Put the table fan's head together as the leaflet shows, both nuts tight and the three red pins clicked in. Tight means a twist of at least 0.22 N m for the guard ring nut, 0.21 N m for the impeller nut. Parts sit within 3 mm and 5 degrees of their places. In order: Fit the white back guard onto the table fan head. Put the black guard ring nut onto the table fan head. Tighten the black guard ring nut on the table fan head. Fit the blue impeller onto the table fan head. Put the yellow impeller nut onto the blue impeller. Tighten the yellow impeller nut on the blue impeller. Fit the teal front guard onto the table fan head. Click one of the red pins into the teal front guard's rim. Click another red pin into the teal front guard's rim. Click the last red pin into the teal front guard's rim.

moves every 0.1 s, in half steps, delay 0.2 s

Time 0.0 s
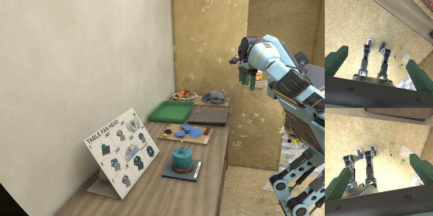C520 R629599627500600500498500600110e685552680 L607583544499600500497499600110e629565479

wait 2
R497498505499500502500
R494494513498500504500
R490490522498500504500e514506509
R487488529497498505500e520506509
R484486539496498509500e522512515
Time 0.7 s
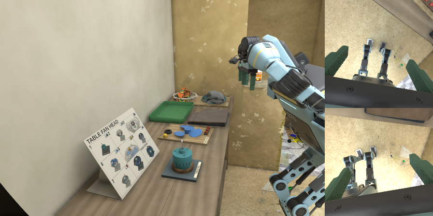C520 R627598630498600499498501600110e686553682 L607583544499600500497500600110e629565479

R482484549495498511500e526518521
R482482558495498511500e527522522
R482482567496496514500e529528522
R483482574496496514500e532532526
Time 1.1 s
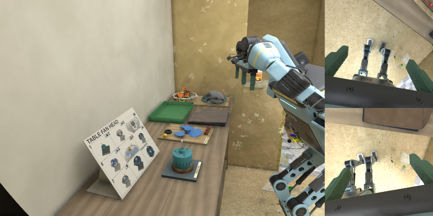C520 R624595640491599495496505600110e692557686 L607583544499600500497499600110e629565479

R484486581496496514500e531536528
R485492590496494514500e531540528
R488498596496492514500e529546529
R491506600498492514500e526552530
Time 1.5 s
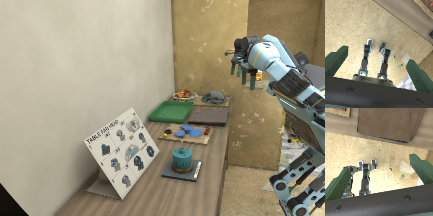C520 R621592658480598491492508599110e698565692 L607583544499600501497499600110e629565479

R492514602499490513500e520556529
R492524602498488510500e514558526
R491534600498486510500e509560524
R491544595500484509500
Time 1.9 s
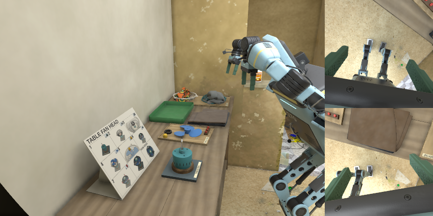C520 R619595681472595486483510598110e703578698 L607583544499600501497499600110e629565479

R490552588502482505500
R488560578503480504500e487560518
R483566569504478502500e479560517
R478568561504476502500e472556513
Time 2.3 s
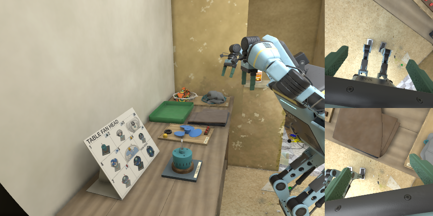C520 R618606700469593482469509595110e702592703 L607583544499600501497499600110e629565479

R475570550506472501500e464552510
R472570540508470497500e457546507
R470566532510468498500e455538506
R468560525511468496500e453530500
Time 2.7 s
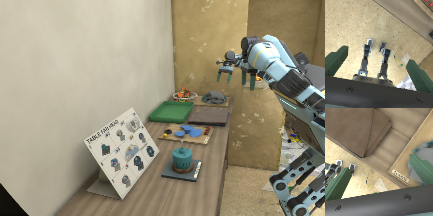C520 R613621712474594479450506587110e694603705 L607583544499600500497500600110e629565479

R467550518511468496500
R467546513511468494500
R468538512514468493500e452512493 Le499500502
R469530510516468494500e455504492
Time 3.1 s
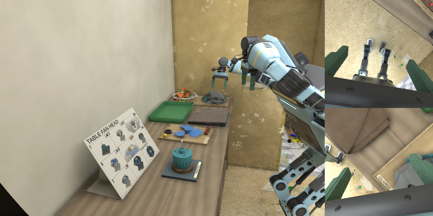C520 R606633716482596480430502572110e683609705 L607583544499600500497500600110e629565479

R468522512516466494500e453498491
R470516508514470493500e456494491 Le501500498
R476510509514474493500e464494492
R479502508513476495500e467494491
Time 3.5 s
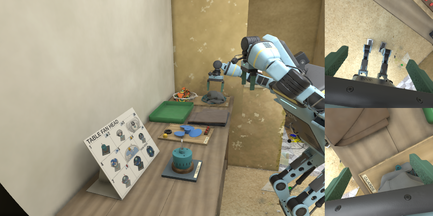C520 R600638718491599487415500553110e674609703 L607583544499600500497499600110e629564479

R481498507513480495500e473488492 Le500500500
R486496507511482494500e476488491
R488494508509486495500e477492492
R491496505508488497500e484492492
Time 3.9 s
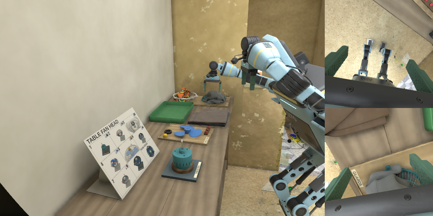C520 R596638720497600495408499538110e667607701 L607583544499600500497500600110e629565479

R494496504508490497500e491490496 Le502498501
R496496503505494498500
R496496503
hold
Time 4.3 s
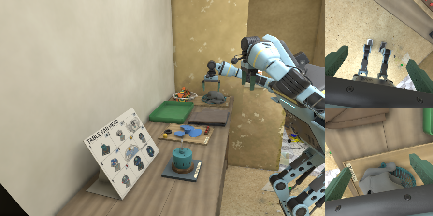C520 R594637721500600500405500531110e665605700 L607583544499600500497500600110e629564479

R500500500
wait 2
B501499500
B506496498
B515489494
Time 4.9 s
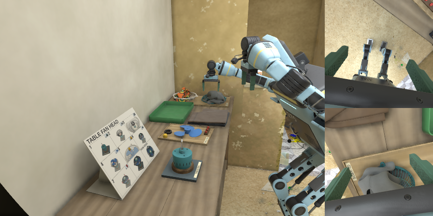C520 R594637721500600500405500532110e664605700 L607583544499600500497500600110e629564479

B526482490
B535475487
B541471484
B545468483
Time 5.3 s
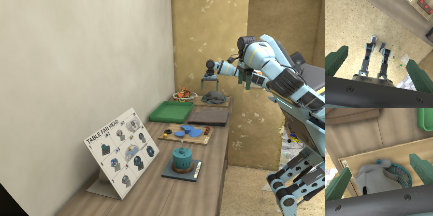C520 R590637729499600500406499534110e658605709 L599582552499600501500499600110e616564489

B547467482
B546467482
B543469483
B537473486
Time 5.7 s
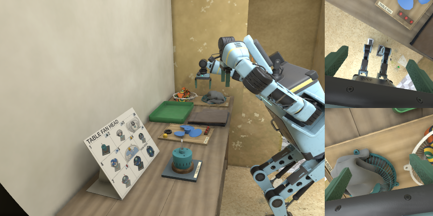C520 R578637750500600500408500539110e646605726 L578583572499600501505500600110e592564509

B530478489
B521485492
B511492495
hold
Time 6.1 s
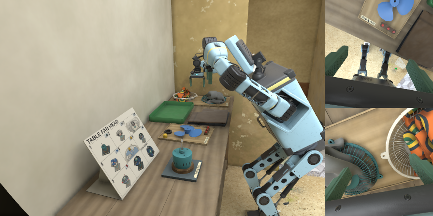C520 R570638767500600500409500542110e638605738 L562583589499600500509500600110e577564523

hold
hold
hold
hold
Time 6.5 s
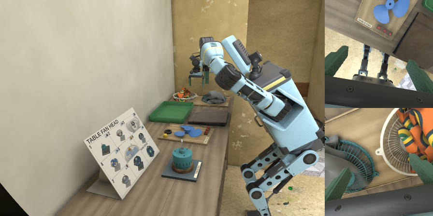C520 R571637768500600500410500543110e638605739 L562583590499600501510500600110e576564524

hold
hold
R502510501500500500460 L496516480500500500460
R501522503500500500460 L488532459500500500460
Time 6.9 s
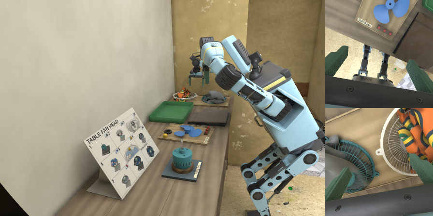C520 R570637768500600500410500543110e638605739 L561583591499600501510500600110e576564524

R499526502500500500460 L483546441500500500464e502520435
R500526500500500500460 L481552432e509520423
R501526503500500500465 L481556427e509528423
R503526504 L482558425
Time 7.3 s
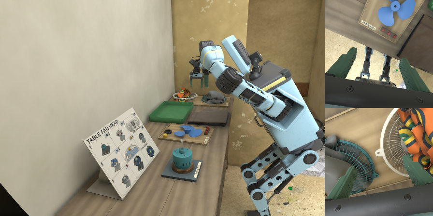C520 R570642769500600500410500543072e639607739 L558590581499600500509500600067e576569511

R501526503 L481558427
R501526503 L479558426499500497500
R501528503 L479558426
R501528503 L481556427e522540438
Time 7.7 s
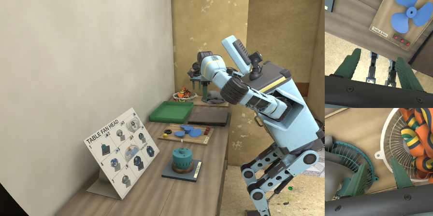C520 R571647769500600500410500543044e640608739 L554603565499600500510500600066e577579495

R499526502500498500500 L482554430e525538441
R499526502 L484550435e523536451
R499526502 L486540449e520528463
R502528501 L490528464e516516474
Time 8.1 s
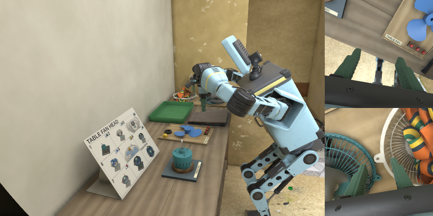C520 R571653770500600500409500542044e641610740 L549616549500600500510500600066e582588482

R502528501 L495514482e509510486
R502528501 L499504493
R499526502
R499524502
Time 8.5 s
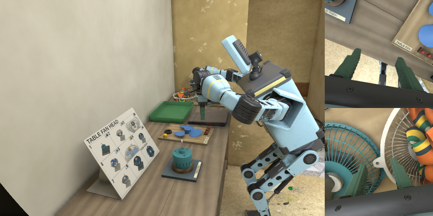C520 R571659770500600500409500542044e642611740 L547621542500600500510500600066e584590479

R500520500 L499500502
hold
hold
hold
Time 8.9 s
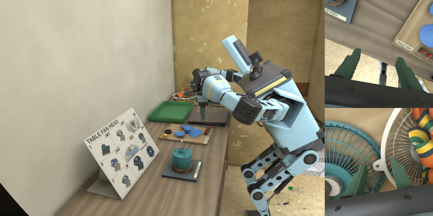C520 R571661770500600500409500542044e641611740 L548621542500600500509500600066e584590479

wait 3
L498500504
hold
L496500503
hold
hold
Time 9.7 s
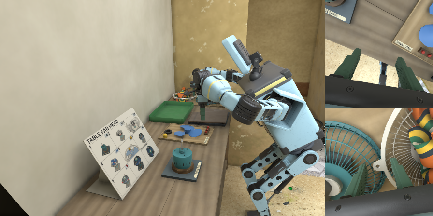C520 R571661770501600500409501542044e641611740 L547621542500600500509500600066e584590479

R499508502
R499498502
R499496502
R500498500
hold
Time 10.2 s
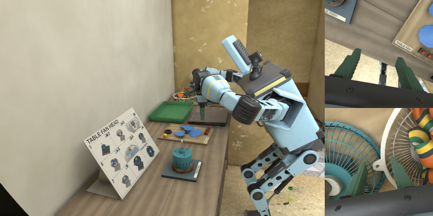C520 R571661770501600500409501542044e641611740 L547621543500600500509500600066e584590479

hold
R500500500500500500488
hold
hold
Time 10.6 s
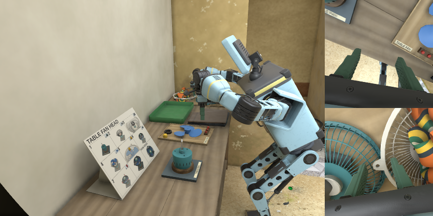C520 R571661770500600500409500542044e642611740 L547621543500600500509500600066e584590479

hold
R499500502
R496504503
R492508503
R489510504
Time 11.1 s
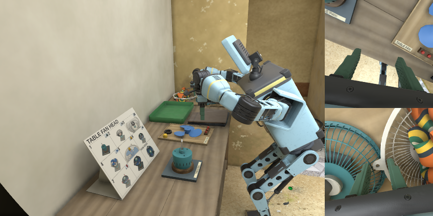C520 R571661770500600500409500542032e641611740 L547621543500600500509500600066e584590479

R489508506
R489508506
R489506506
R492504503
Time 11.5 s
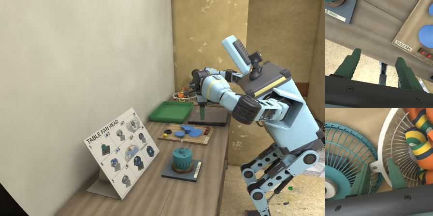C520 R569663771500600500409500542032e638612739 L547621543500600500509500600066e584590479

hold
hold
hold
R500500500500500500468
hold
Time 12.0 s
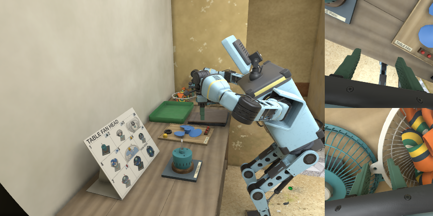C520 R568663772500600500409500542032e637612739 L547621543500600500509500600066e584590479

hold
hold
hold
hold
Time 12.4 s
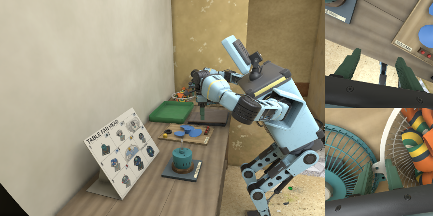C520 R568663772500600500409500542025e637612739 L547621543500600500509500600066e584590479

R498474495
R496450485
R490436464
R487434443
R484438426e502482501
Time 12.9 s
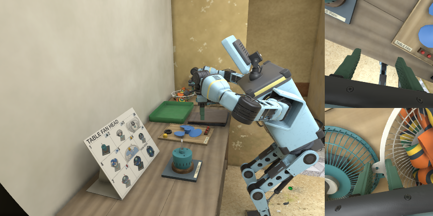C520 R566655768500600500409500542025e637610739 L547621543500600500509500600066e584590479

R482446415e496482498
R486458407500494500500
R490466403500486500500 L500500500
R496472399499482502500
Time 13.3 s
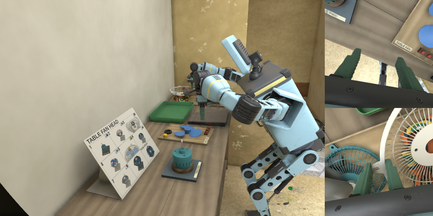C520 R563643750500600501409500541025e636607738 L547621543500600500509500600066e584590479

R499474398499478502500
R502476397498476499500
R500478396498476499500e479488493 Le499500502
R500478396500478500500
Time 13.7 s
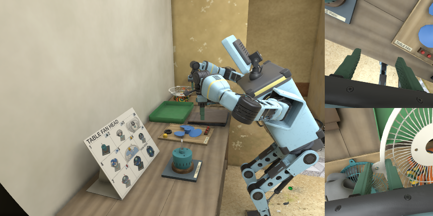C520 R562637728500600500403500526025e634606738 L547621543500600500509500600066e584590479

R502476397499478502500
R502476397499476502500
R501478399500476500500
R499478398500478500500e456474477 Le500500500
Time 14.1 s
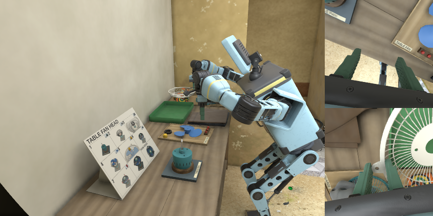C520 R561632705500600501400500509025e627604735 L547621543500600500509500600066e584590479

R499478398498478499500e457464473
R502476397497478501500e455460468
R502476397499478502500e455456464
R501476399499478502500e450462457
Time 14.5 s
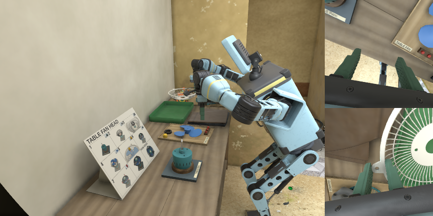C520 R561627682501600500400501491025e616597729 L547621543500600500509500600066e584590479

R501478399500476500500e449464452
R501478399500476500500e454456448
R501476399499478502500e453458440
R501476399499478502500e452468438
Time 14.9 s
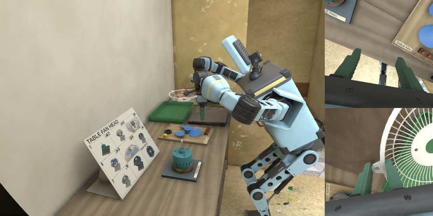C520 R561622660501600501404501474025e605588718 L547621543500600500509500600066e584590479

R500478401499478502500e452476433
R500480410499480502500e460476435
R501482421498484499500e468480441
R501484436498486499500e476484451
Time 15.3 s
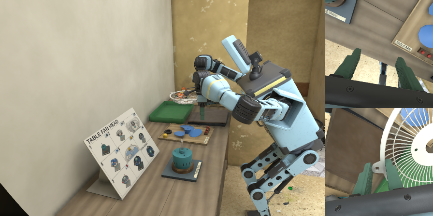C520 R560617638500600501409500458025e594581704 L547621543500600500509500600066e584590479

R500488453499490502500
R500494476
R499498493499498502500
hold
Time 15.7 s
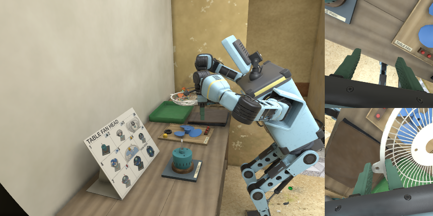C520 R560615627500600501412500452025e590579696 L547621543500600500509500600066e584590479

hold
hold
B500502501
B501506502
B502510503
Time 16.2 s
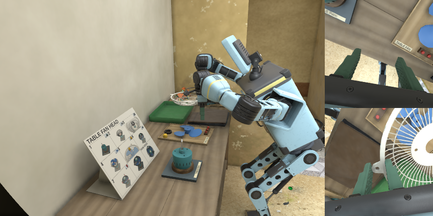C520 R560615627500600500413500451025e590579695 L547621542500600500509500600066e584590479

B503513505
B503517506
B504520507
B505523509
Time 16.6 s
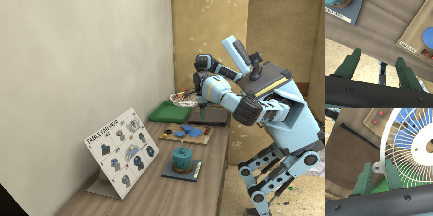C520 R558615620500600500414500450025e587579689 L546621535500600500508500600066e584590472

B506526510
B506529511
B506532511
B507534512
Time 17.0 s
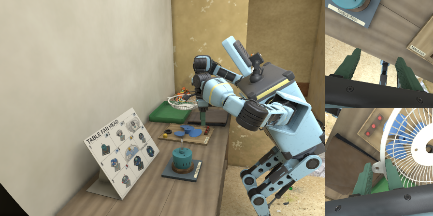C520 R554615606500600500415500447025e581579675 L544621521500600500505500600066e584590459

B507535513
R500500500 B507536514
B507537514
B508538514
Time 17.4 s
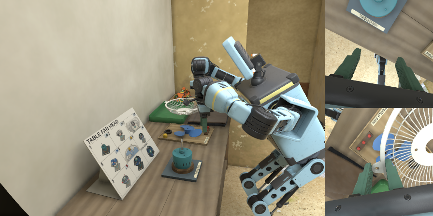C520 R549615586500600500417500444025e573579657 L543621501500600500501500600066e585590440

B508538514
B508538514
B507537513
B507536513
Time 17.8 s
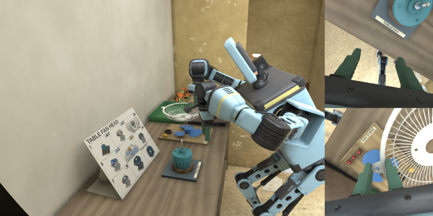C520 R544615565500600500420500440025e565579636 L542621479500600500497500600066e586590420

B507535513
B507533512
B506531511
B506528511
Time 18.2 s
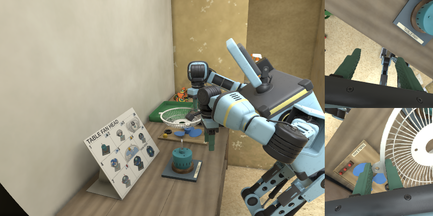C520 R541615545500600500422500437025e559579617 L542621459500600500493500600066e589590402

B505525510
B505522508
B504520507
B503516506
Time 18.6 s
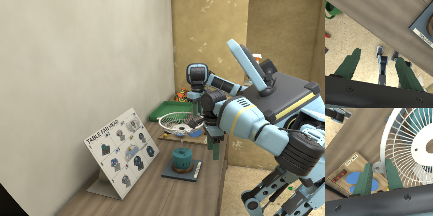C520 R539615530500600500424500435025e555579602 L543621444500600500490500599066e591590389

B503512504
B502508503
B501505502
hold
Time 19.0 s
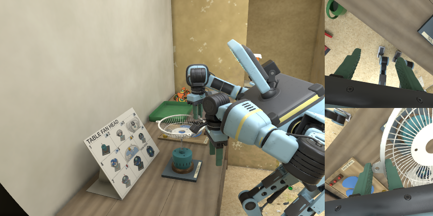C520 R538615522500600500425500434025e553579595 L543621436500600500488500599066e592590382

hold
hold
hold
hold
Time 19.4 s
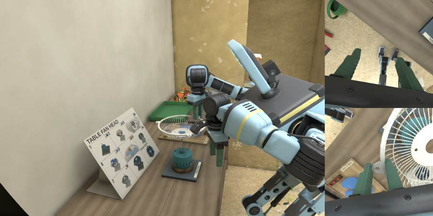C520 R538615522500600500425500434025e553579595 L543621436500600500488500599066e592590381

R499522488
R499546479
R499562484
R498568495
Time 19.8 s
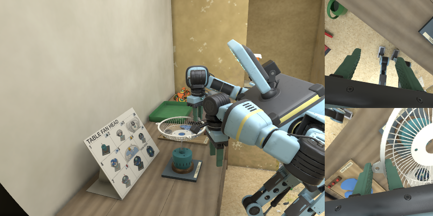C520 R538620520500600501425500434025e552581593 L543621436500600500488500599066e592590381

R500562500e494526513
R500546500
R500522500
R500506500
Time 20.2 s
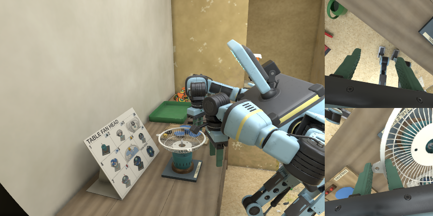C520 R538633519500600500425500434025e550587594 L543621436500600500488500599066e592590381

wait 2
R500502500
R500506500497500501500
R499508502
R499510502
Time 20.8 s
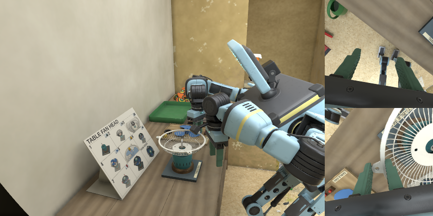C520 R538634519500600500425500434025e550588595 L543621436500600500488500599066e592590381

R498510499
R498510499
R500510500
R500512500
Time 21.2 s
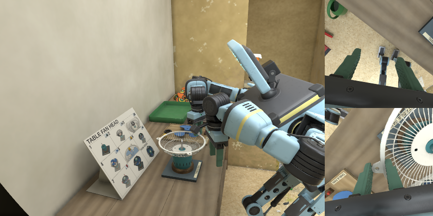C520 R538637519500600500425500434025e550589595 L543621436500600500488500599066e592590381

R498512499
R498510499
R500510500
R500498500
